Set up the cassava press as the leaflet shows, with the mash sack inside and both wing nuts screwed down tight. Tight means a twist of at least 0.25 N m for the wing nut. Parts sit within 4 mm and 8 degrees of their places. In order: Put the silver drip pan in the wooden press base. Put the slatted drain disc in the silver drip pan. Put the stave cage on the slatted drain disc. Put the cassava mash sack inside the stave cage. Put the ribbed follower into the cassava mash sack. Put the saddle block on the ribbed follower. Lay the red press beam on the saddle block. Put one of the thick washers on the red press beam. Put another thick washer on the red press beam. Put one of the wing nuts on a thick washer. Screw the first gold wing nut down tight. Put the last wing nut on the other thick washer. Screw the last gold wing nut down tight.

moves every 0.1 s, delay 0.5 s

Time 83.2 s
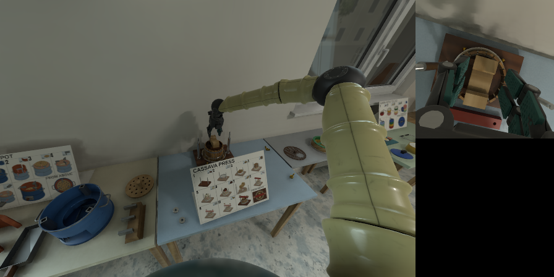C537 R506632447490595530596502527057e592532354

R501493473503519500500
R501498473503519500500
R502502474503519499500
R501504474502519499500
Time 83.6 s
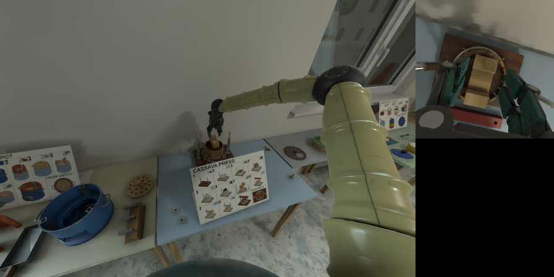C537 R506632445491595530597502523058e592530353

R501506475502519499500
R501510476502519499500
R502513477502519499500
R501514478502519499500
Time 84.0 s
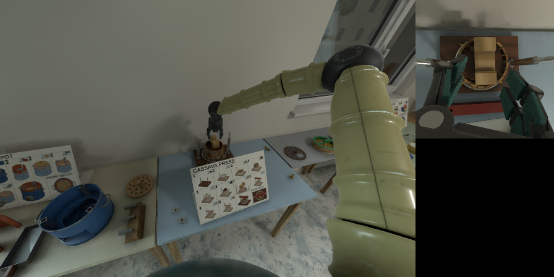C537 R507630434500593536600503494063e589518349

R501515479502519498500
R501518480502519498500
R501520482502519498500
R501520483502518498500
